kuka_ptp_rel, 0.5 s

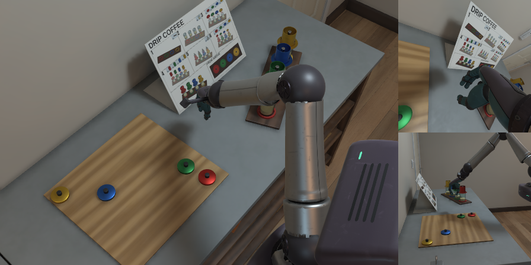R joints 43 45 22 93 -73 17 69, 591 -273 1015, 0 0 -100, 83 -56 0, 24, tips 15 27 124, 24 66 125, 6 66 125, -10 41 66, -21 39 59. Torso joints 804. Base. Camera -16 476 2180, 39 -46 -80, -76 -65 0

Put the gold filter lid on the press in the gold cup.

PTP_REL {A1 -12.25, A2 3.24, A3 -0.30, A4 -2.11, A5 -5.18, A6 0.43, A7 5.75}
GRIP(24.3)
SET_thumb({thumb_x -0.2, thumb_y -0.4, thumb_z 0.1})
SET_index({index_x 0.0, index_y 1.5, index_z 0.0})
